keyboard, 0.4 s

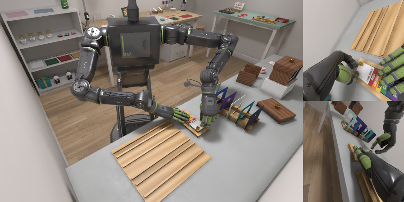R 103 703 681, 24 97 0, 97 -24 4, 30, tips 56 104 75, 27 144 97, 4 153 103, -18 145 98, -39 121 88. L 259 630 612, 0 100 1, -3 -1 100, 21, tips 15 -28 125, 24 -64 126, 6 -65 125, -10 -41 65, -22 -40 58. Base. Camera 683, 1 63 77, 100 -1 0

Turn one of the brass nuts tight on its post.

R> x15 ring 0 3 -5 L> d6 f8 w5 x1 ring 0 1 1 little 0 0 1
